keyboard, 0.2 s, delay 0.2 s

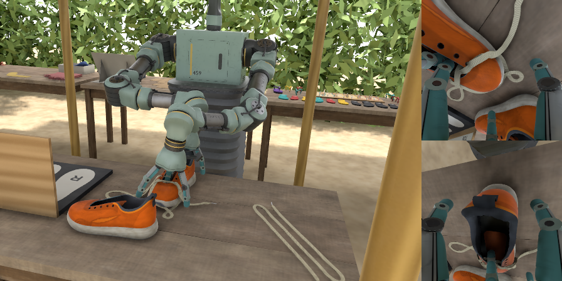R -86 480 1114, -18 98 5, 62 16 -77, 142, tips 0 -82 146, 71 41 147, -69 38 148. L -118 486 946, -18 98 7, 85 19 -49, 142, tips 0 81 147, 69 -42 148, -71 -41 146. Base. Camera 535, 1 32 95, 100 -5 0

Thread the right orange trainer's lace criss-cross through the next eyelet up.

R> d2 r6 k1 l1 middle -1 1 0 L> d2 r7 l1 index 1 0 -1
